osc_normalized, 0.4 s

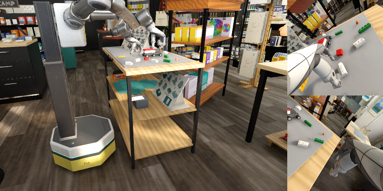R 576 -375 984, 0 1 -100, 99 10 0, 5, tips 17 35 122, 18 66 124, 7 47 80, -11 44 71. L 503 -117 908, 0 1 -100, -88 -48 0, 33, tips 14 -17 124, 16 -85 126, 7 -47 80, -11 -43 71. Base. Camera 84 -1538 1167, 29 88 -38, 95 -32 -2

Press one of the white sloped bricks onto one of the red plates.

[-0.066, -0.279, 0.030, -0.006, 0.000, -0.475, 0.90, 0.000, 0.000, 0.000, 0.000, 0.000, 0.000, 0.000, 0.000, 0.000, 0.000, 0.000, 0.000, -0.001, -0.009, -0.026, -0.005, 0.002, 0.015, 0.37, 0.000, 0.000, 0.000, 0.000, 0.000, 0.000, 0.000, 0.000, 0.000, 0.000, 0.000, 0.000, 0.000, 0.000, 0.000]
